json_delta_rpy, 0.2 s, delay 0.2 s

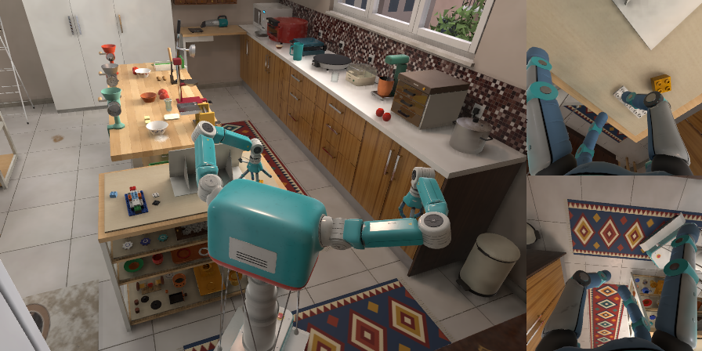R 357 -517 235, 1 0 -100, -7 100 0, 18, tips 0 -15 123, 95 0 110, 0 16 123, -96 0 108. L 489 264 97, 0 1 -100, 73 69 1, 32, tips 0 23 123, 96 0 109, 0 -23 123, -95 0 110. Base. Camera -956 -364 1202, 77 31 -56, 39 -92 4

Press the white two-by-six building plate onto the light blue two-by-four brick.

{"left": {"position": {"x": 9.7, "y": -9.5, "z": -32.7}, "grip": 0.17, "thumb": {"thumb_x": 0.0, "thumb_y": -1.7, "thumb_z": 0.0}, "middle": {"middle_x": 0.0, "middle_y": 1.0, "middle_z": 0.0}}}
